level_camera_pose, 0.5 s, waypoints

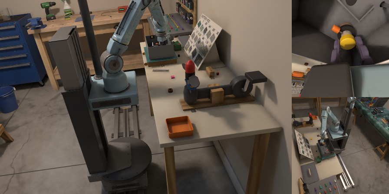R 53 606 1632, 0 100 0, 57 0 82, 32. Base. Camera 1539, -6 52 85, 99 11 0
R513652658500600500557500582032 B500500500

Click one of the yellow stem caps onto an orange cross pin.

R513654658500600499557501582001 B500499500
